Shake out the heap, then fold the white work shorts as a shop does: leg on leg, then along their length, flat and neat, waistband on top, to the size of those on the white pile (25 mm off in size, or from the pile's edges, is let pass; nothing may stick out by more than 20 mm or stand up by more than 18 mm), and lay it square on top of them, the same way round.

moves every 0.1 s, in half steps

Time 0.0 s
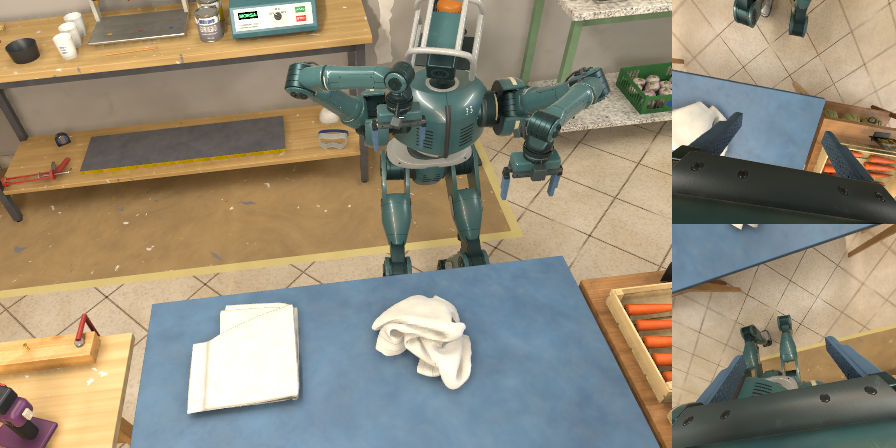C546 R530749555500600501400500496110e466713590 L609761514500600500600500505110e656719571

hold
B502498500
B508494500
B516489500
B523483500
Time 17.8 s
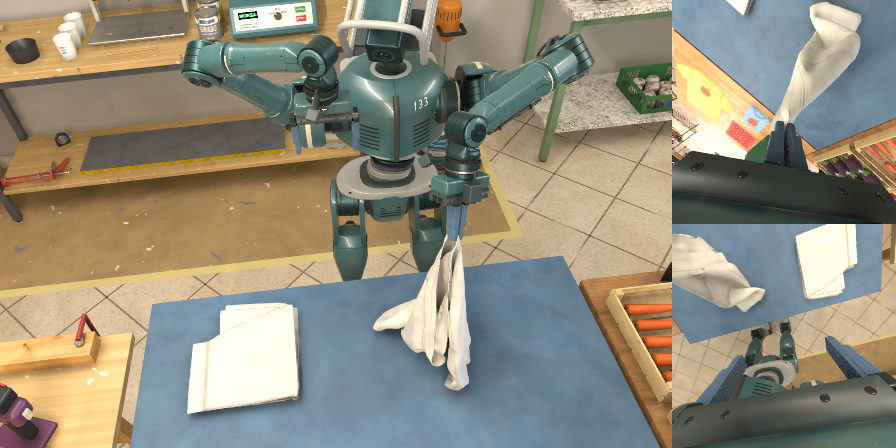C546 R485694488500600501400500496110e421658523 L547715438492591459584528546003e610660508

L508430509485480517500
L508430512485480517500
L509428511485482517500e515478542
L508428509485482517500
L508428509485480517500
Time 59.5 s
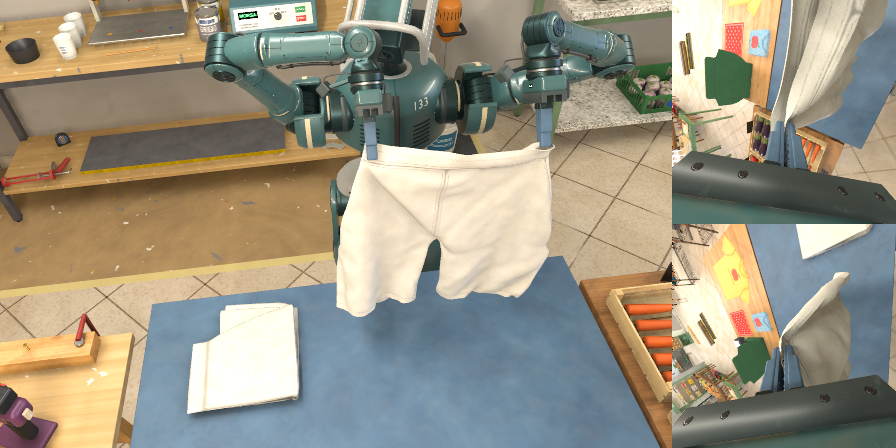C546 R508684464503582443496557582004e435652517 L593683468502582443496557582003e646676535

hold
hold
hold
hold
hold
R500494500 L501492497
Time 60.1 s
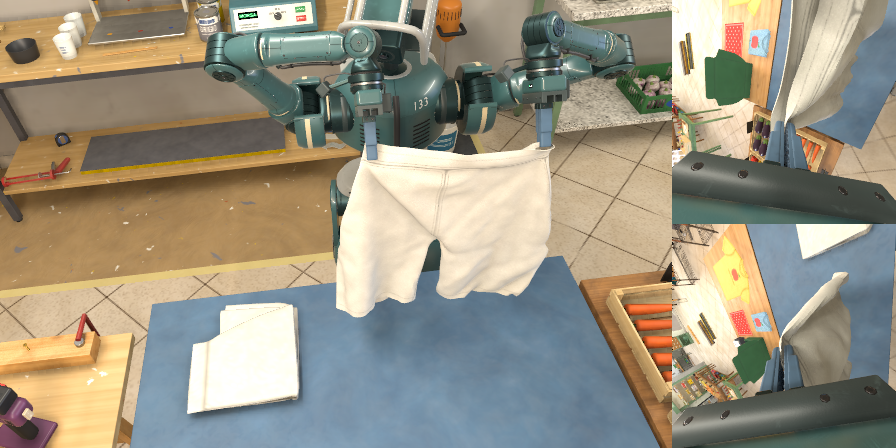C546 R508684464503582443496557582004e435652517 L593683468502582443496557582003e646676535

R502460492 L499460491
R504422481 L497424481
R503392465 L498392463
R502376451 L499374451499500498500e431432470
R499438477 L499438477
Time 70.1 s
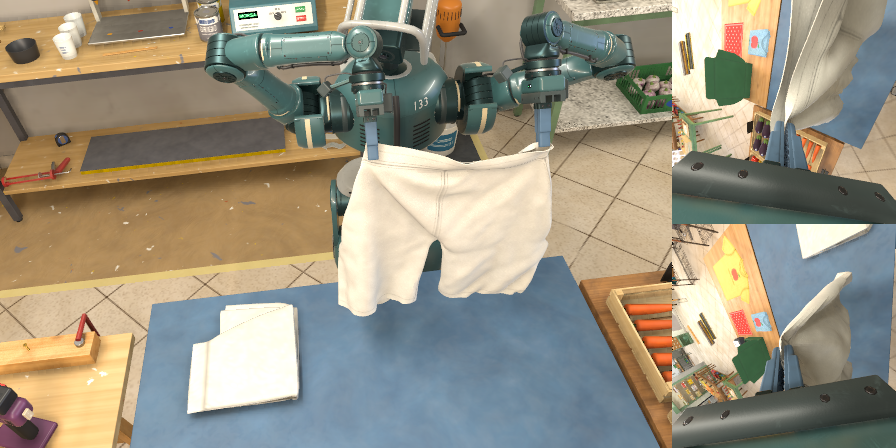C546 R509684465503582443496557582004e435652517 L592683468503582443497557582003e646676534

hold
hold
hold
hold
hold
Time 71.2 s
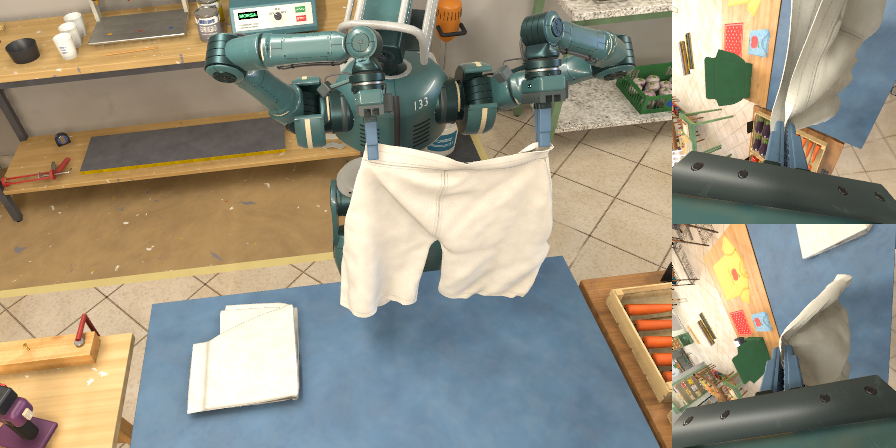C546 R509684465503582443496557582004e435652517 L592683468503582443497557582003e646676534

hold
hold
hold
hold
hold
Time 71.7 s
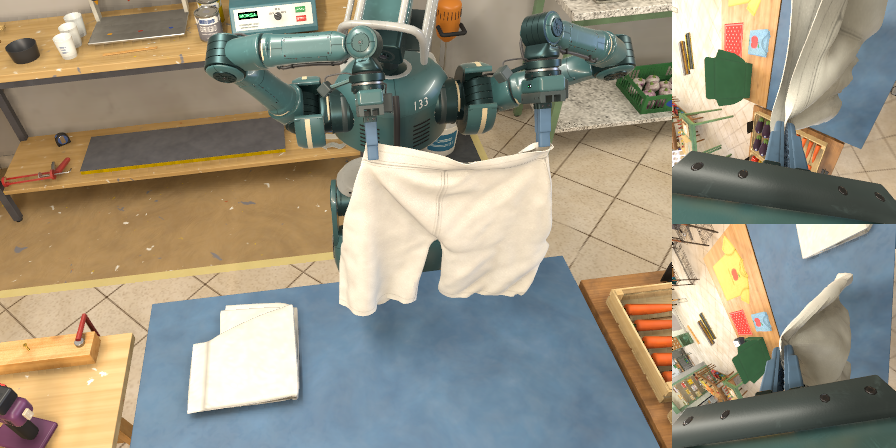C546 R509684465503582443496557582004e435652517 L592683468503582443497557582003e646676534

hold
hold
hold
hold
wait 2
B501500498
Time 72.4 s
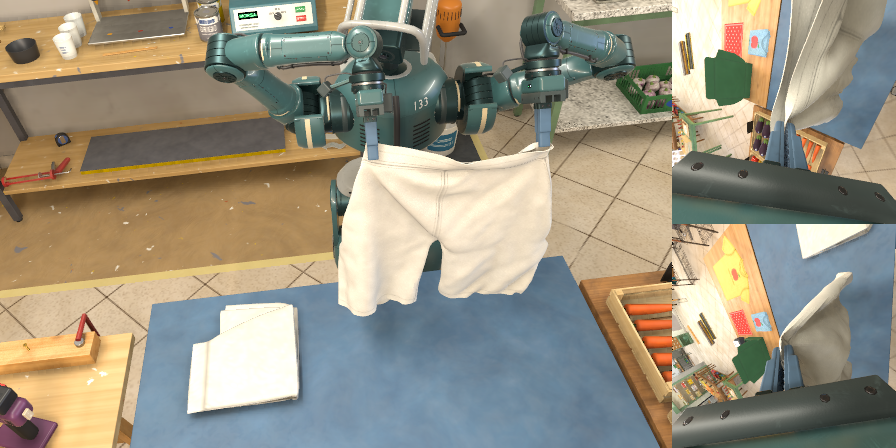C546 R509684465503582443496557582004e435652517 L592683468503582443497557582003e646676534

B503501495
B505502492
B506503490
B507503488
B508504486
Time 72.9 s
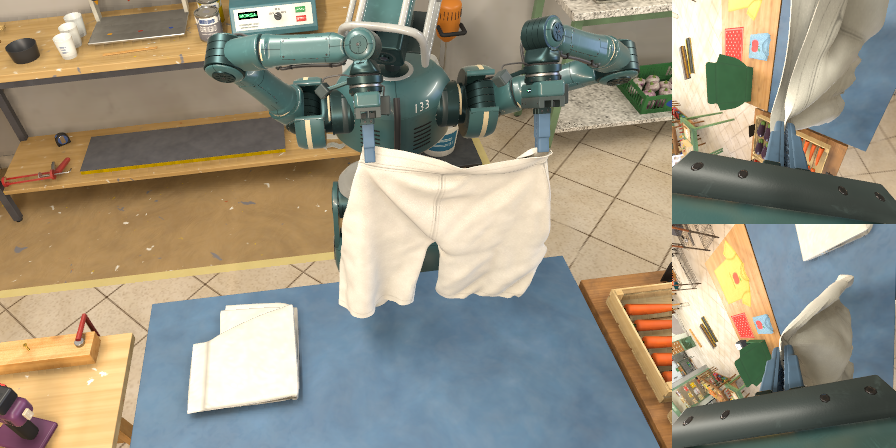C546 R507684462501582443499557582004e435652517 L590683464501582443499557582003e646676527

B509504485
B509504484
B509503485
B508503486
B507503488
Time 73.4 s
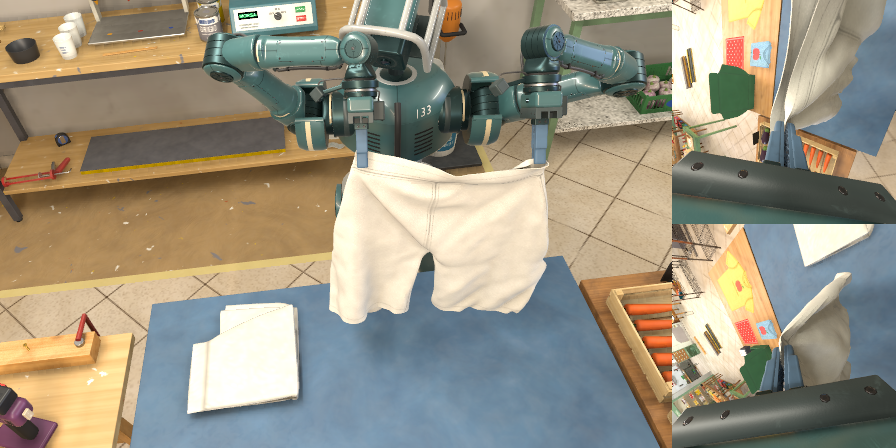C546 R503684459498582443504557582004e434652517 L586683455498582443504557582003e646676516

B506503490
B504502492
B503501495
hold
hold
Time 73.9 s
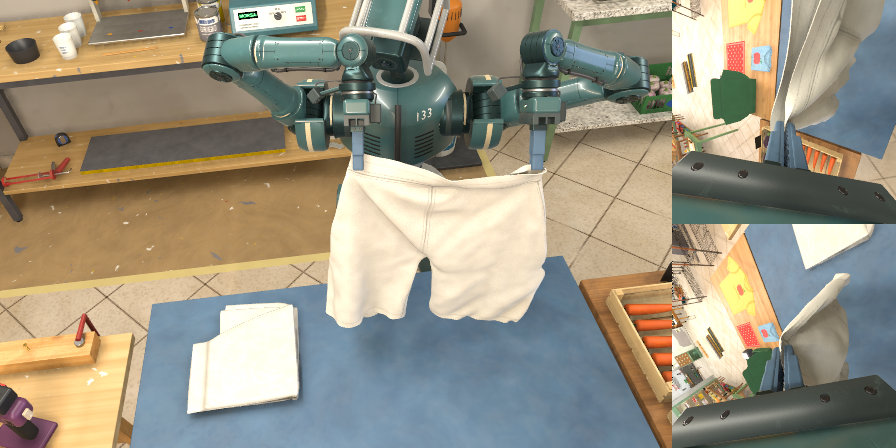C546 R501684457496582443506557582004e434652518 L585683451496582443506557582003e645676510

hold
hold
R500500500
hold
hold
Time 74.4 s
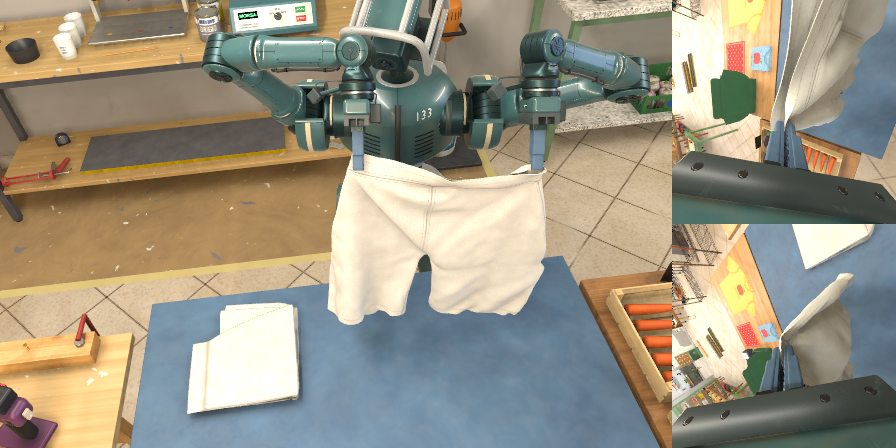C546 R501684457496582443506557582004e434652518 L585683452496582443506557582003e645676511

hold
hold
hold
hold
hold
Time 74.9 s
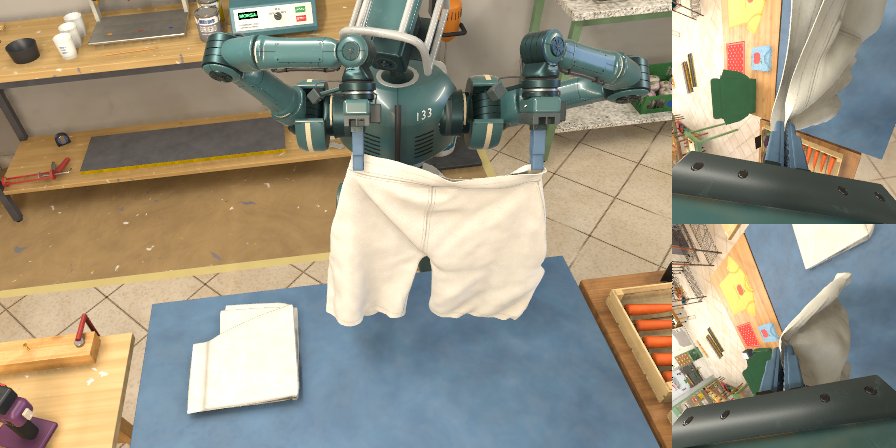C546 R501684457496582443506557582004e434652517 L585683452496582443506557582003e645676511

hold
R500500500
hold
hold
hold
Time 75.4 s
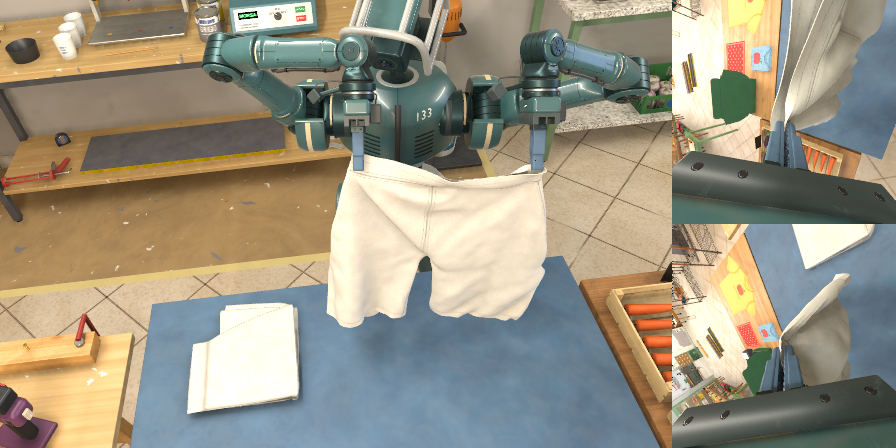C546 R501684457496582443506557582004e434652517 L585683452496582443506557582003e645676511

hold
hold
hold
hold
hold
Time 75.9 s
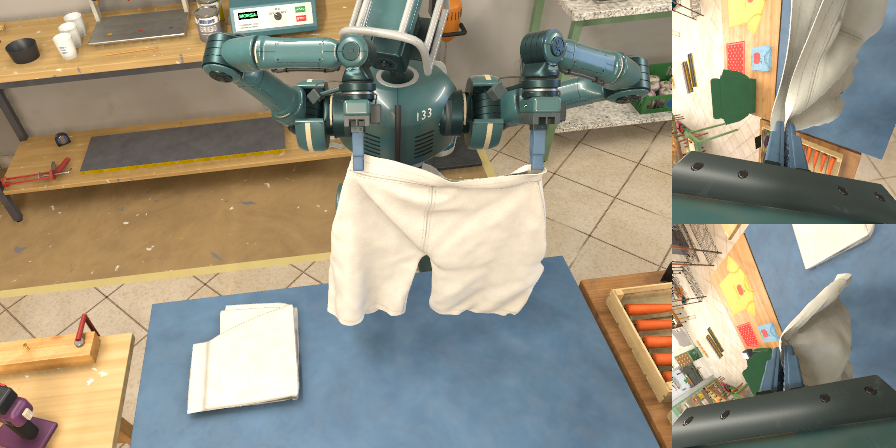C546 R501684457496582443506557582004e434652517 L585683452496582443506557582003e645676511

hold
hold
hold
hold
hold
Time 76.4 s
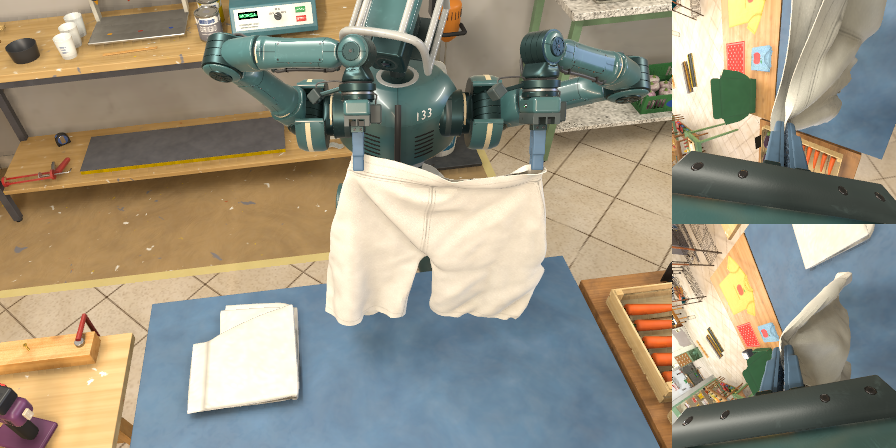C546 R501684457496582443506557582004e434652517 L585683452496582443506557582003e645676511

hold
hold
hold
hold
hold
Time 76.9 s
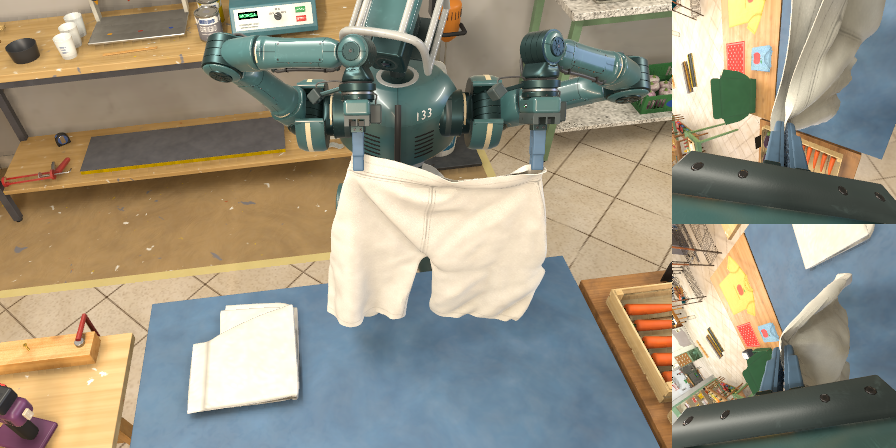C546 R501684457496582443506557582004e434652517 L585683452496582443506557582003e645676511

hold
hold
hold
hold
hold
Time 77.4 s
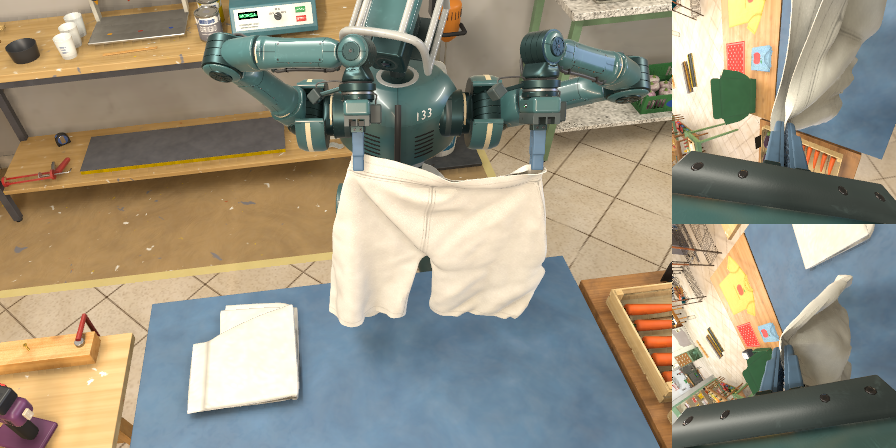C546 R501684457496582443506557582004e434652517 L585683452496582443506557582003e645676511

hold
hold
hold
hold
hold
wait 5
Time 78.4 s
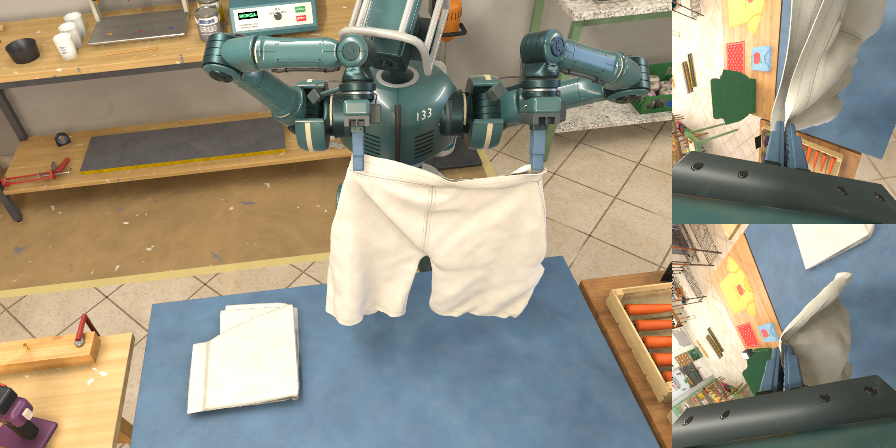C546 R501684457496582443506557582004e434652517 L585683452496582443506557582003e645676511

hold
hold
hold
hold
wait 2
R498500501 L499498498
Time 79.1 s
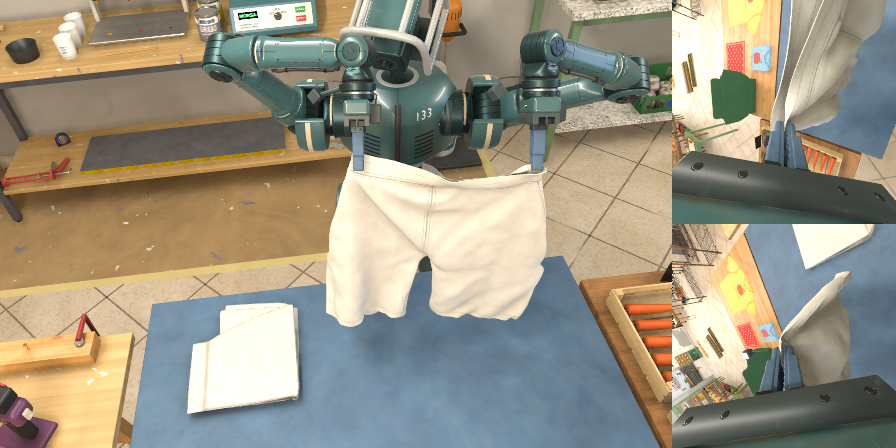C546 R501684457496582443506557582004e434652517 L585683452496582443506557582003e645676511

R495500503500502500500 L495500496
R492500505500504500500 L490500492497504499500
R487500506499506498500 L487500487
R484500508499510498500 L481500481497506499500
R480502510499512498500 L478502476494508499500
